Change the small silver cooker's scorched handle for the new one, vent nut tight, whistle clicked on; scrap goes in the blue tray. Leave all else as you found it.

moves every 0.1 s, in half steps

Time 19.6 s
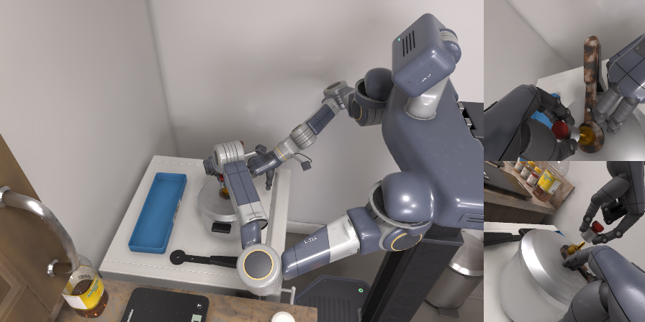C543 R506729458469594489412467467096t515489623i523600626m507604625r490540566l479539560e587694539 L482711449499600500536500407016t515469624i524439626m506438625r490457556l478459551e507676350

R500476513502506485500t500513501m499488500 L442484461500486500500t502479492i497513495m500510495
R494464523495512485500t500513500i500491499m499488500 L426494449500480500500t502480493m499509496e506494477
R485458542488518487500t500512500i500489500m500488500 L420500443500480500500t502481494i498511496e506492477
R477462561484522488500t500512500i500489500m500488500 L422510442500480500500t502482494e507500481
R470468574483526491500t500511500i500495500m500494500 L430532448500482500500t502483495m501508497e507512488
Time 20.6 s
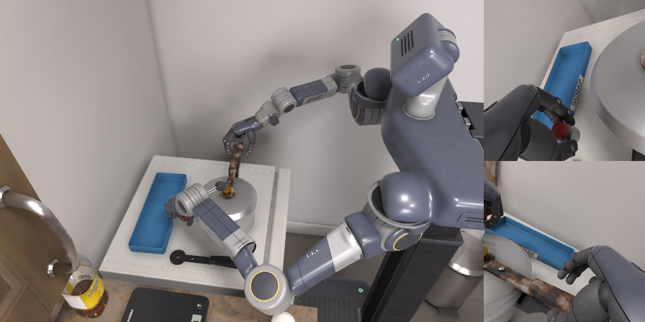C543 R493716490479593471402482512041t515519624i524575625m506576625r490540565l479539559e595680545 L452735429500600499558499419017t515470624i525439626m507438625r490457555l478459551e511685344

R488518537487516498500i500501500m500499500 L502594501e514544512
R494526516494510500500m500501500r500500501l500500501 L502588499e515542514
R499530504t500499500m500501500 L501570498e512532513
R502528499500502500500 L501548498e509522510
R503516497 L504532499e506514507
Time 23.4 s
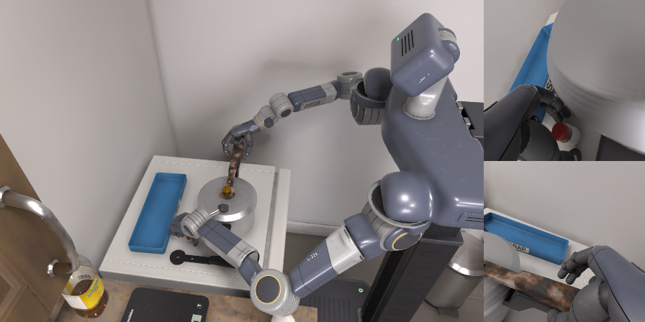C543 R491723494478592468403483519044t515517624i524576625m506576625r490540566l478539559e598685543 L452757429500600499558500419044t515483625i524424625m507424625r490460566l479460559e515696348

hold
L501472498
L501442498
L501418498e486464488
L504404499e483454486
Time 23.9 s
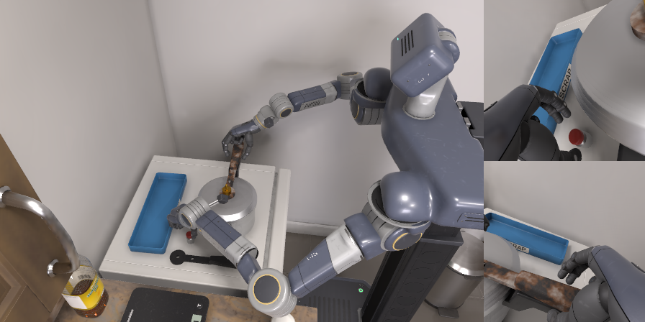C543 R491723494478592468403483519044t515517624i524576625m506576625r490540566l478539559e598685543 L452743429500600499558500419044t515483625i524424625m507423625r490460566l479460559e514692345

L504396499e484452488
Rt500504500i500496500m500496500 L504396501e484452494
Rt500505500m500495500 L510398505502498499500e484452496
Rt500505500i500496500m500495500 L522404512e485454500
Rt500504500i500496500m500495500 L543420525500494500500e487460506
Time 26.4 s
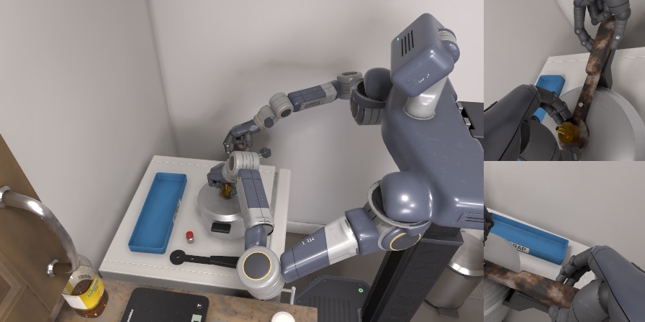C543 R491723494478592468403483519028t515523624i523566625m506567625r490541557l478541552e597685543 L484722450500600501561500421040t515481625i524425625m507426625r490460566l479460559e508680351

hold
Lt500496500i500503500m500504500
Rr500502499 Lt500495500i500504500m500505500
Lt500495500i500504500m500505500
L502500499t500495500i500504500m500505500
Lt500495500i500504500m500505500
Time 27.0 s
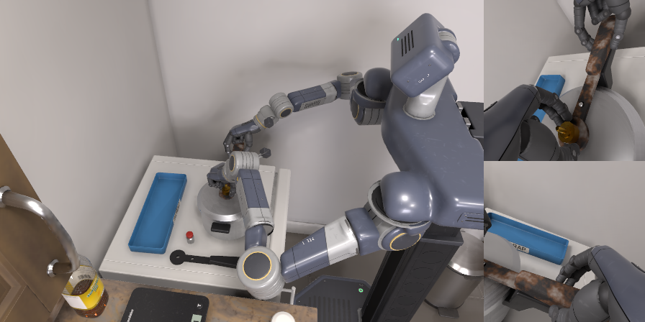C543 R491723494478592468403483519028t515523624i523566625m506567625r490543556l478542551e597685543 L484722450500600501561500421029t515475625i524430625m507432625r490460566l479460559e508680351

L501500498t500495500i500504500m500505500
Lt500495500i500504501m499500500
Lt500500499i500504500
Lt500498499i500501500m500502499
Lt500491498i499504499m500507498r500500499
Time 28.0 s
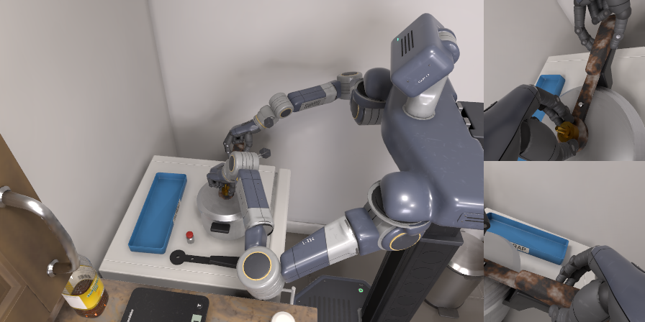C543 R491723494478592468403483519028t515524624i523567625m506567625r490543556l478542551e597685543 L484722450500600501561500421021t516470625i524435625m507434626r490460562l479460556e508680351

Lr500500497l500500498
hold
Lr500499497l500500498
hold
Ll500499498
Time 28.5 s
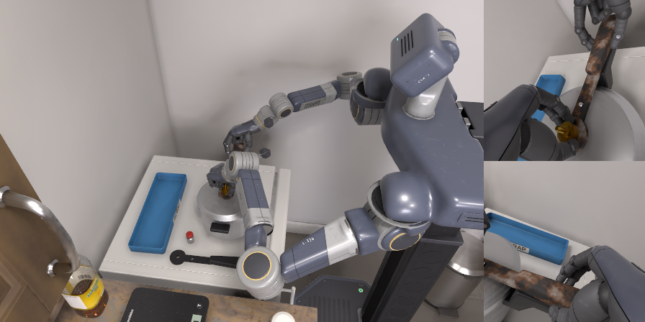C543 R491723494478592468403483519028t515524624i523567625m506567625r490543556l478542551e597685543 L484722450500600501561500421021t515470625i524435625m507434626r491459558l479460553e508680351

Lr499499499
Lt502478492i498511496m499513494r499499499
L504498499500496500500t502476491i498512496m499514494l500499499e498494501
L504498499500490500500t502475491r500499499e497494505
L504498499500480500500e497496509
Rt499514497m500492498 L504498499500470500500m499515494r500499499
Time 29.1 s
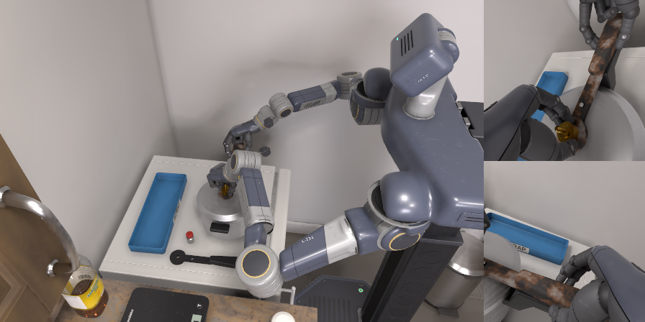C543 R491723494478592468403483519028t515524624i523567625m506567625r490543556l478542551e597685543 L484722450500600500568500426020t514470624i524436625m507433626r490458556l478458551e507679352

L503498497500464500500t504476491
L503498497500464500500
L504498499500464500500
L504498499500464500500
L506498498500464500500e495494531
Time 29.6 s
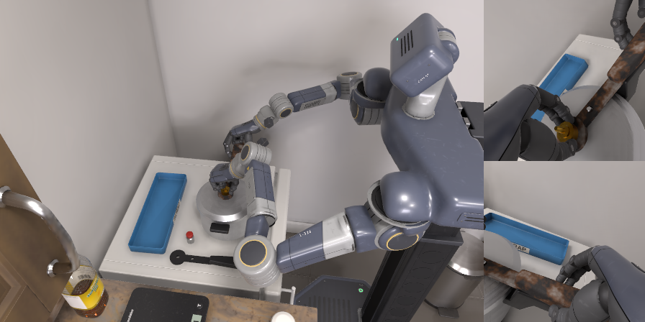C543 R491723494478592468403483519028t515524624i523567625m506567626r490543556l478542551e597685543 L484722450500600501588500453020t514469624i524436625m506433626r490457556l478458551e506680359

L506498498500462500500
L506498498500462500500
L504498499499464498500
L506498498499464498500
Rt498515496 L503498497500466500500
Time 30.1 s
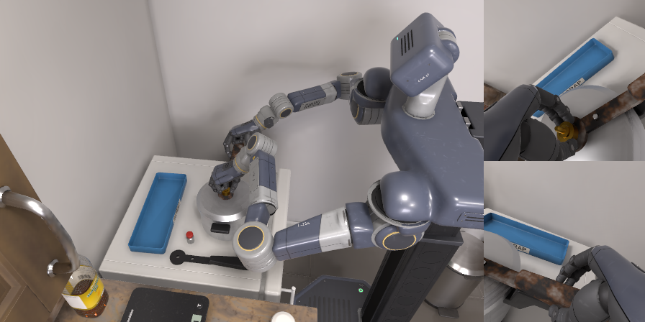C543 R491723494478592468403483519028t515524624i523567625m506567626r490543556l478542551e597685543 L484722450500600501599500483020t515469624i525436625m506433626r490457556l478458551e505680368

L504498499500480500500e498494521
hold
hold
hold
Rt499507499i500497500m500496499 L503498497499460498500t504479492m499514494
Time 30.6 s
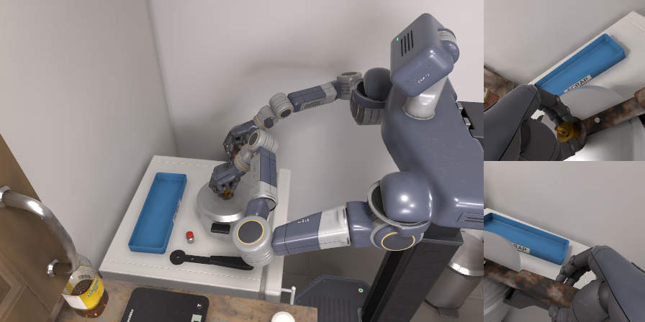C543 R491723493478592468403483519028t515524624i523567625m506567626r490543556l478542551e597686543 L484722450500600501600500496020t515469624i524436625m506433626r490457556l478458551e505679371

Rt500501500i500500501m500499500 L501498498499418498500t504480494i497510497m499514495
Rt500499500i500501500m500501500 L502498499498406501500t503481494m500513495e515502592
Rt500498500i500502500m500503500 L504498499498406501500t502482494i498510497m500512496e513476584
Rt499496499i500504499m500504499 L503500497499406498500t501483494i499510497e507436577
Rt499493499i500507499m500508499r500499502l500499501 L503500497499406498500t501483495e509414572
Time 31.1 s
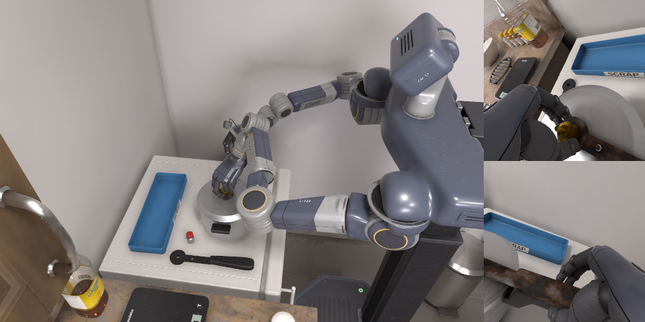C543 R491723494478592468403483519035t516521624i524570626m506571626r490543556l478542551e598685543 L483722450500600500570499572020t516470624i524435625m506433626r490457556l478458551e508673392

Rt499496500i500506500r500496504l501497503 L503498495500404500500t501484495i498509497m500511496e519422570
Rm500504500r500499505l500499504 L503498495500410500500e526436565
Rr500499503l500499503 L503498497502444499500
Rt500501500r500501504l500501504 Lt500483495
Rl501499504
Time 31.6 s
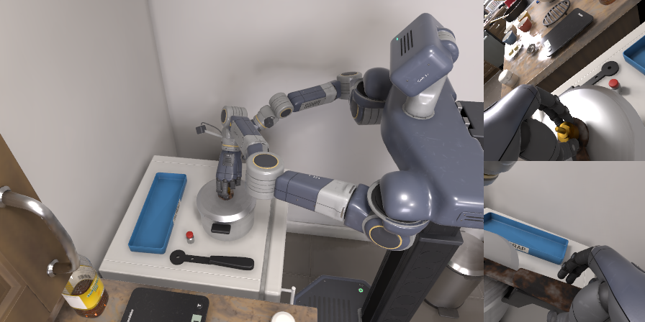C543 R491723494478592468403483519045t515517624i524576626m506577625r490541561l478540556e597685543 L483722450500600501516500599021t517470624i523435625m507434625r490457556l478458551e511661404

Rr500501503l501499504
Rr500500502 Lt500487496i499506498m499508497
Lt500496499i500502499m500503499
Rr500499501 L506498498500502500500t500501500i500499500m500499500
Rr500499501 Lt500502500i500498500m500498500
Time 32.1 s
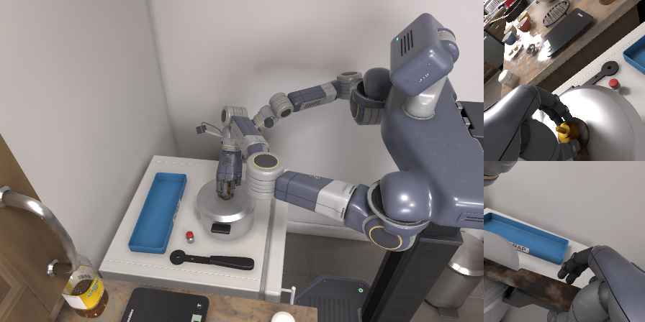C543 R491723494478592468403483519044t515517624i524576626m506577625r490541565l479539560e597685543 L483722450500600500517500599024t517472625i524434625m507432626r490457556l478458551e512661405

Lt500503500i500497500m500497500
Lt499504500i500497500m500496500
L501498498500508500500t499506500i500494500m500495500r500500503l500502504
L499498496500542500500t499505500m500497500r500501503l500501503e489482478
L501500496500578500500t499503500i500498500r500502506l501502506
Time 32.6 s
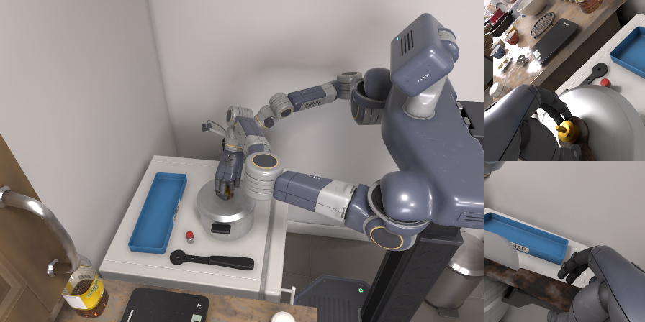C543 R491723494478592468403483519044t515517624i524576626m506577625r490540566l479539560e597685543 L483722450500600500539500592037t516478625i524427625m507427626r490458559l478460554e510659402

L503500495500594500500r500501503l501501504
L503498495502596499500l501501504e477466430
L503498495500598500500r500500502
L503498497500598500500t499500500l500500502e484470419
L503498497502598499500r500500502
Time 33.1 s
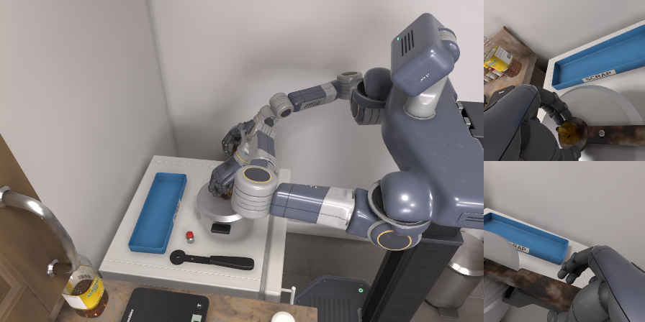C543 R491723494478592468403483519044t515517624i524576626m506577625r490540566l479539560e597685543 L483722450501600500597499523037t515479625i524427625m507427626r490459563l479461559e504650383

L501498498502598499500r500500502e493482406
L501498498501598502500r500500502
L503500497501596502500e503498411
L503500497502590499500r500501501
L501498498502582499500e509496441
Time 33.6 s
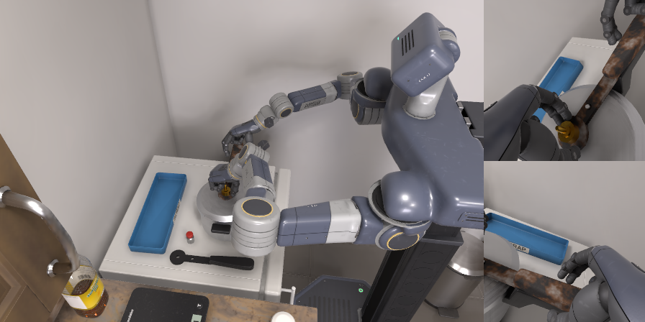C543 R491723494478592468403483519044t515517624i524576626m506577625r490540566l479539560e597685543 L484722449500600500578499437037t515479625i524427625m507427626r490460566l478461560e504648358

L499498498502574499500e509494460
L498498499502568499500
L499498498502564499500
L499498498501562502500
L499498498501564502500e498582492
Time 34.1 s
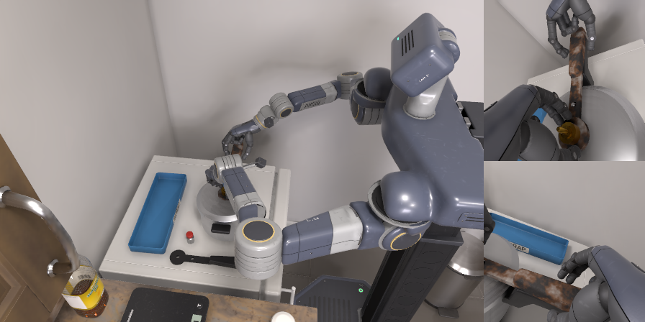C543 R491723494478592468403483519044t515517624i524576626m506577625r490540566l479539560e597685543 L483721450500600500531500405037t515479625i524427625m507427626r490460566l478461560e505654349

L501500498500566500500e501606502
L501500498500572500500e501598525
L501500498500582500500
L501500498501592502500
L502500499501598502500e490500593
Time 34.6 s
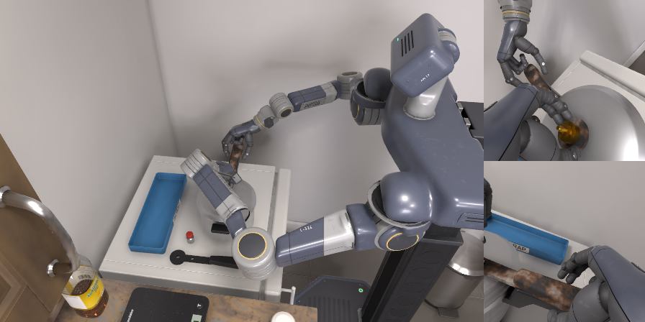C543 R491723494478592468403483519044t515517624i524576626m506577625r490540566l479539560e597685543 L483722449501600501459501409037t515479625i524427625m507427626r490460566l478461560e505674359

L502500499501598502500
L502498499501598502500e501468621
L503498497501586502500t500494500i500504501m500506500
L501496498499548502500
L501498496498516501500t500495500i500505500m500506500
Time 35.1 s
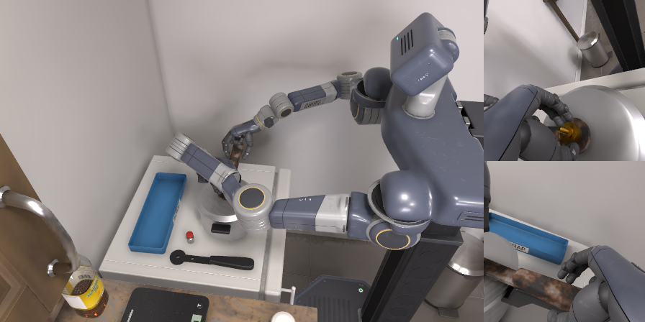C543 R491723494478592468403483519044t515517624i524576626m506577625r490540566l479539560e598685543 L483722450501600501407501464028t515474625i524431626m507432626r490460566l478461560e505668385

Lt500495500i500507500m500506500
Lt500500499i500507500m500506500
Lt500499499i500502499m500502499
Lt501492498i499504498m500504498r500500499l500500499
Lt502484497i499506498m499506497r500500497l501500497
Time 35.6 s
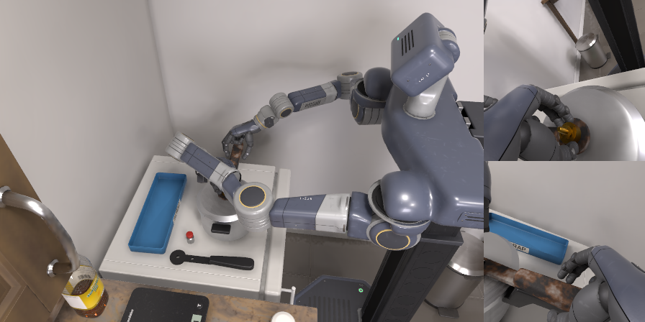C543 R491723494478592468403483519044t515517624i524576626m506577625r490540566l479539560e597685543 L483721450501600500406501465022t515473624i524435625m507436626r490460565l478461559e505668386

L501500496501488502500t502481495i498509497m499508496
L503500495501450502500t502483495r500500497l501499497e488512431
L503500495500416500500i498510497m500509497r500500497
L503500495500402500500m500508497r500500497l500500498e498516384
L503498495500400500500r500500497l500500498
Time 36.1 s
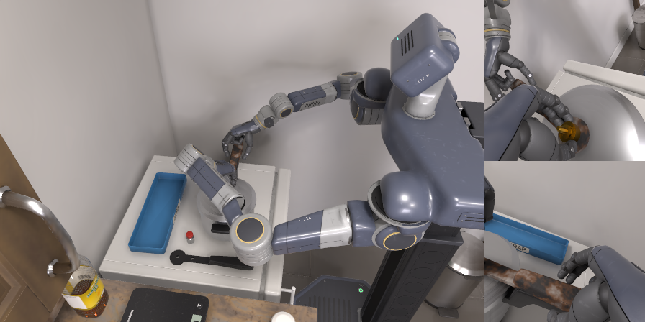C543 R491723494478592468403483519044t515517624i524576626m506577625r490540566l479539560e597685543 L483722450500600500438500422021t514471624i524435625m506436625r490460561l479460555e503671366

L503498497502402499500e510492407
L503498497502406499500r500499497l500499498e509470426
L504498499502418499500e505430453
L504498499502430499500e502392485
L504498499500434500500r499499499l500499498e506382505
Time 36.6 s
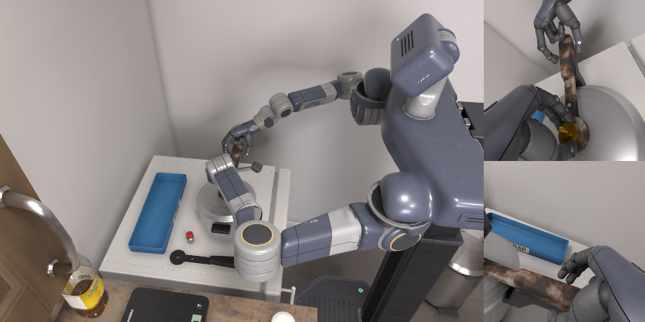C543 R491723494478592468403483519044t515517624i524576626m506577625r490540566l479539560e597685543 L483721449500600500515500401021t514471624i524435625m506436625r490459557l479459552e505656350

L504498499500438500500
L504498499500442500500
L504500499500442500500r500498499
L504500499500438500500
L504498499500434500500
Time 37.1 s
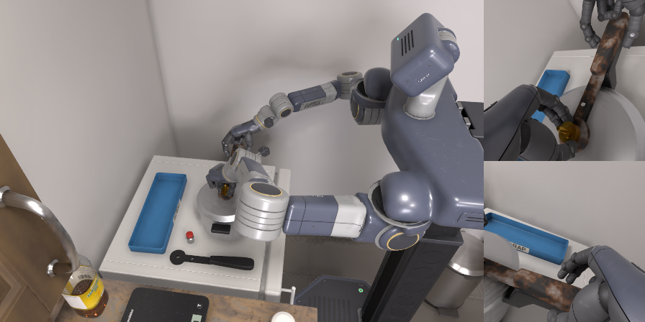C543 R491723494478592468403483519044t515517624i524576626m506577625r490540566l479539560e597685543 L483721449500600500567500426021t514471624i524435625m506436625r490457556l478459551e507637358

L504498499500430500500
L502498499500418500500e495502566
L502498501500406500500
L502498501498400501500e501512594
L502498501498400501500
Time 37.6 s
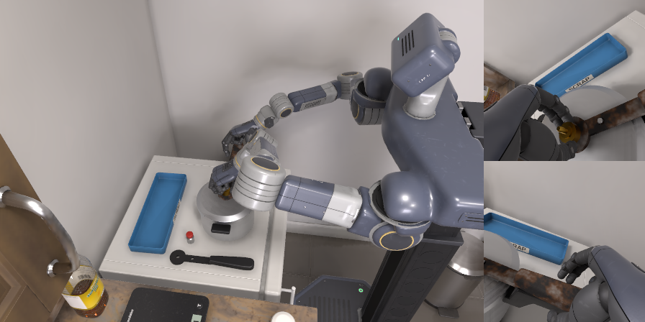C543 R491723494478592468403483519044t515517624i524576626m506577625r490540566l479539560e597685543 L483721450500600501600500506021t513471624i524435625m506436625r490457556l478459551e507637377

L500498500498400501500t504483495e510524589
L500498500499400498500
L502498499499400498500
L502498499499400498500e516546575
L500498500499398498500
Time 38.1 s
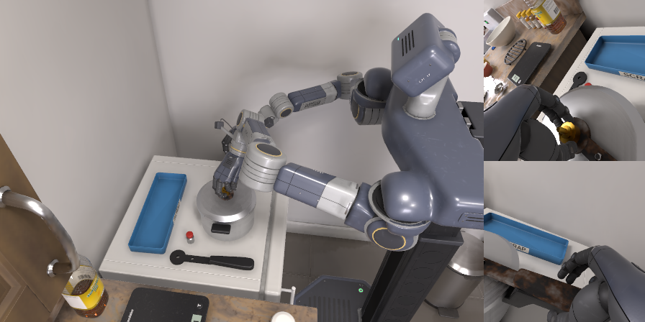C543 R491723494478592468403483519044t515517624i524576626m506577625r490540566l479539560e597685543 L483721450500600501553499585021t513471624i524435625m506436625r490457556l478459551e510646398

L500498500498402501500e525546563
L504498499498434499500t506483495
L503498497499474498500
hold
hold
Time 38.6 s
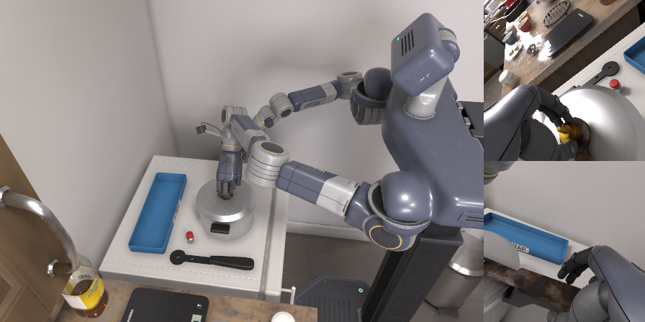C543 R491723494478592468403483519044t515517624i524576626m506577625r490540566l479539560e597685543 L483721450500600500516500599021t514471624i524435625m506436625r490457556l478459551e513653406

Lt503490498i499506499m500505499
L501498498500502500500t500498500i500501500m500501500
Lt500501500i500499500m500499500
Lt500502500i500498500m500497500
Lt500503500i500497500m500496500
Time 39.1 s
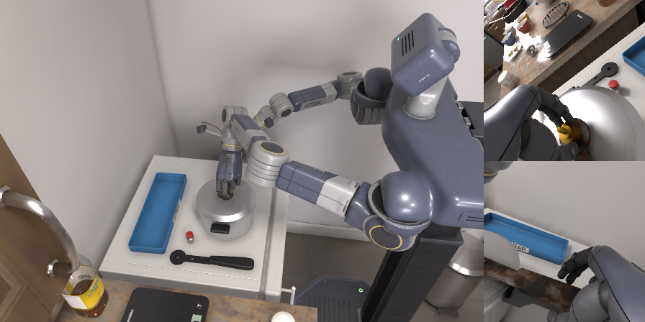C543 R491723494478592468403483519044t515517624i524576626m506577625r490540566l479539560e597685543 L483721450499600500517500598025t514474624i524433626m506434626r490457556l478459551e513652406

L504500499499508498500t500506500i500494500m500493500r500501501l500501501
L506500498499542498500t501505500r500501502
L503498497500576500500r500502506l500501504e484462455
L503498495502592499500r500501504
L503498495500598500500l501501506e484456438
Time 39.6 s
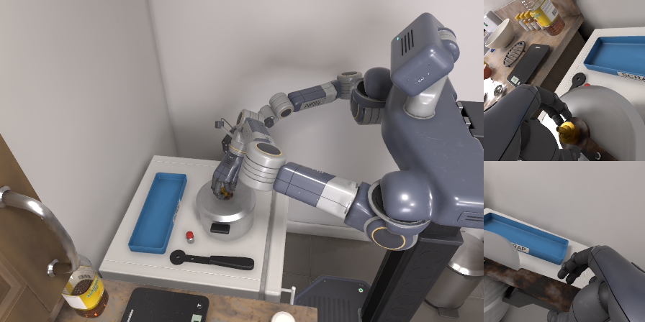C543 R491723494477592468403483519044t515517624i524576626m506577625r490540566l479539560e597685543 L483721450500600501569499572037t515479624i524427626m506427626r490459561l478460555e510646398

L503498497500598500500r500502503
L503500497500598500500r500502503l501501504e488464424
L503500497500598500500r500501503
L503498497500598500500e493478414
L503498497502598499500r500499501
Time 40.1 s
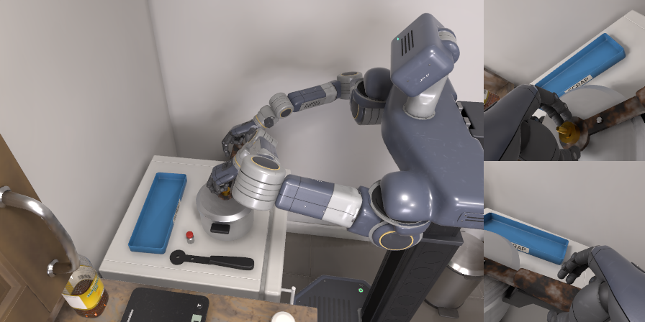C543 R491723494478592468403483519044t515517624i524576626m506577625r490540566l479539560e597685543 L483721450500600499600500495037t515479624i524427626m506427626r490461564l479461560e507637376

L501500498502596499500r500499501e499494413
L501500498502586499500r500499501
L501498498502576499500e505494448
L501498498502568499500
L499498498502562501500
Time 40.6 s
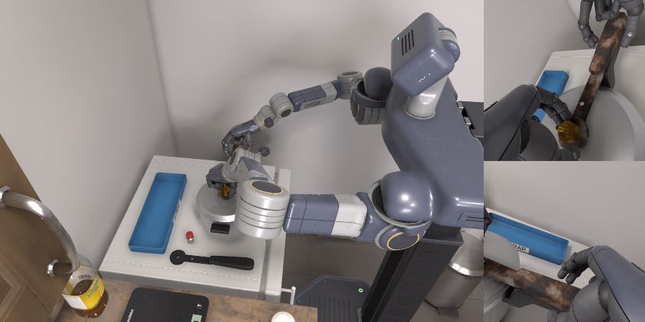C543 R491723494478592468403483519044t515517624i524576626m506577625r490540566l479539560e598685543 L483721449501600500566499425037t515479624i524427626m506427626r490460566l479461560e507636359

L500498500502558501500
L498498499500556500500e489578464
L499500498500560500500e489616464
Re496502499 L501500498501566502500e494634479
L501498498501570502500e499626504
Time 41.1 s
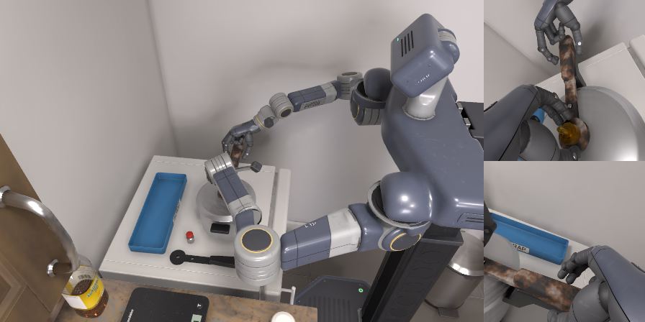C543 R491723494478592468403483519044t515517624i524576626m506577625r490540566l479539560e597686543 L483721450500600501508501400037t515479624i524427626m506427626r490460566l479461560e505660349

L501500498500580500500e498594540
L501502498498592501500
L502500499501600502500
L502500499501600502500
L502500499501598502500e496474620
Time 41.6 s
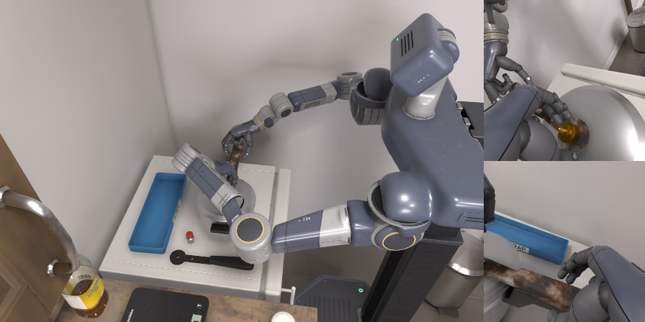C543 R491723494478592468403483519044t515517624i524576626m506577625r490540566l479539560e597686543 L482722450501600501427501431037t515479624i524427626m506427626r490460566l479461560e504673368

L501498498501594502500t500498500i500504500m500503500
L501496498501564502500t500495500i500506500m500506500
L503498497499528502500i500506500
L500498494t500496500i500506500m500506500
Lt500496500i500506500m500506500
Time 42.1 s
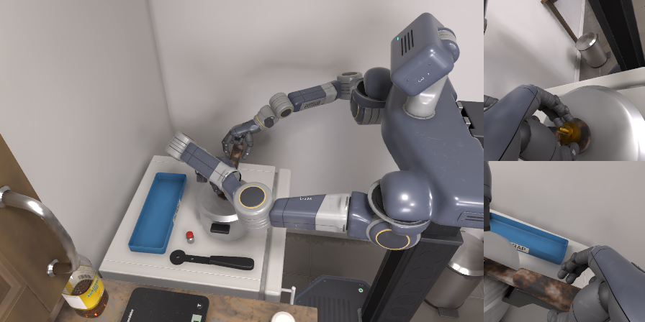C543 R491723494478592468403483519044t515517624i524576626m506577625r490540566l479539560e597686543 L483721450500600501406501465025t515474624i524434626m506434626r490460566l479461560e505668386

Lt500496500i500502500m500506500
Lt500499500i499504499m500502499
Lt501493498i499507498m500504498r500500499l500500499
L501500496500498500500t501486496i499510497m500507496r500500497l501500497
L501500496500466500500t502483495i498511497m500509496e491500455
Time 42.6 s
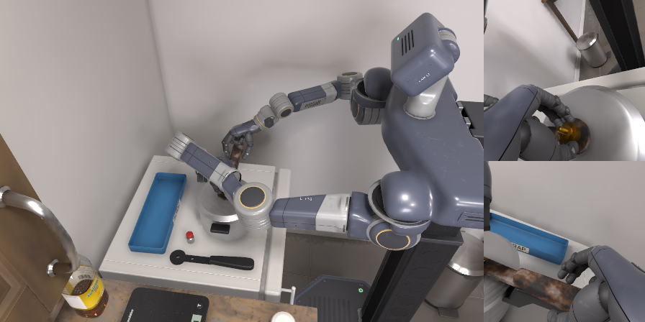C543 R491723494478592468403483519044t515517624i524576626m506577625r490540566l479539560e597686543 L483721450500600500408500461021t515472624i525435626m506437625r490460564l479461558e505668386

L501500496500426500500r500500497l501500497
L500498494500404500500i498511497r500500497l501500497
L500498494500400500500e503516386
L503498495500402500500r500500497l500500498
L503498497502402499500e510480416
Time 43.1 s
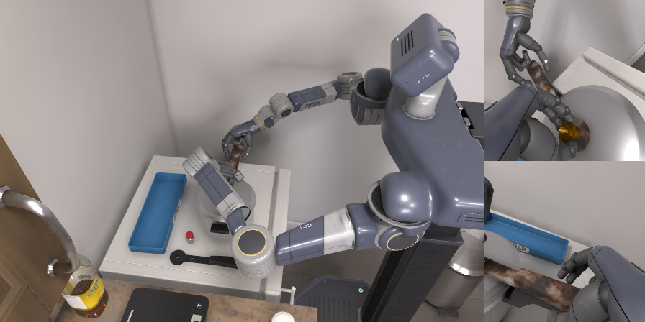C543 R491723494478592468403483519044t515517624i524576626m506577625r490540566l479539560e597686543 L482721450500600499463499407021t514472624i525435626m506436625r490460560l479461554e504671358

L503498497502412499500r500499497l500499498e506446442
Re496502499 L503498497502426499500e503408470
L503498497500432500500e504380499
L503498497500436500500r499499499l500499499
L504498499500440500500
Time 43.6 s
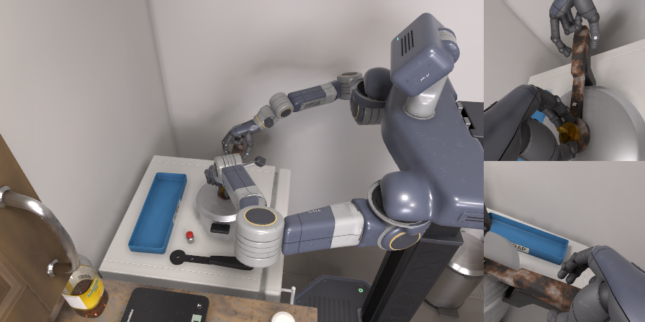C543 R491723494478592468403483519044t515517624i524576626m506577625r490540566l479539560e598686543 L482721450501600500539500408021t514472624i525436626m506437625r490459557l479460552e506647351

L503498497500442500500
L506498498500442500500t504484495r500499499l500499499e505458538
L506498498500436500500
L504498499500430500500
L504498499500422500500e498492561
